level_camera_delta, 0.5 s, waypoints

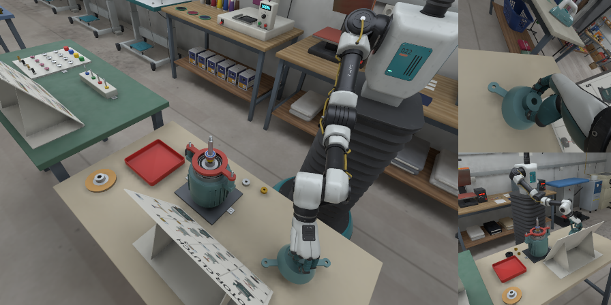R 264 677 259, 0 100 0, 4 0 -100, 34, tips 16 22 124, 24 72 125, 6 72 125, -10 43 56, -22 42 51. Base. Camera 770, 6 71 70, 100 -8 0

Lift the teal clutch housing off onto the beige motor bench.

R509536494499500500485t505534488i497481495m499484495r500500500l501499501 B500500500
